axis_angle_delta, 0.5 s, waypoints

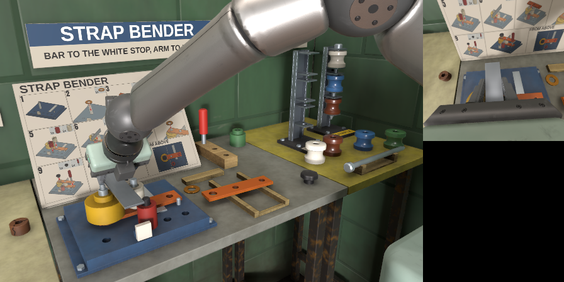R 561 479 103, 69 0 -72, 0 -100 0, 37. Camera -101 646 404, 80 -50 -33, -54 -84 -2

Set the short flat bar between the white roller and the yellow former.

position: 0.0 0.0 -0.4; rotation: 0.76 0.62 0.21 0.1; gripper: 0.0
